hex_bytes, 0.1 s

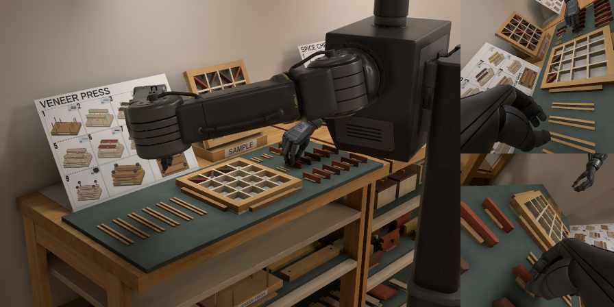R 185 674 1745, -19 98 5, -72 -11 -69, 3, tips 13 31 105, 18 47 105, 3 46 104, -8 33 56, -18 33 51. L -150 541 1382, 0 100 0, -2 0 -100, 13, tips 13 -27 105, 20 -52 106, 5 -52 105, -8 -34 56, -18 -33 50. Base. Camera 705, 0 35 94, 100 0 0

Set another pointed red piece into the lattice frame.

800800800800800800FFF800800800800800800800800800800800800800800800800800800800800800D74800800800800800800800800800800800800800800800800800800
